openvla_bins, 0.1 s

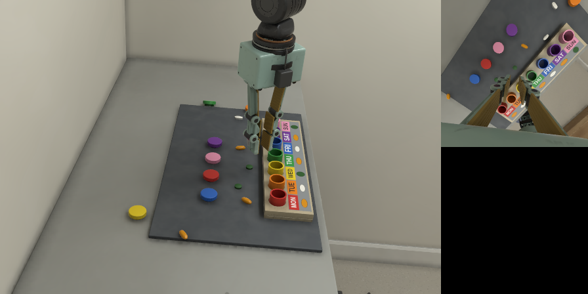R 94 -14 1259, -7 83 55, 87 -22 44, 25. Base. Camera 766, 7 -84 -54

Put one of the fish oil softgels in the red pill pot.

123 139 114 129 118 122 37 128 128 128
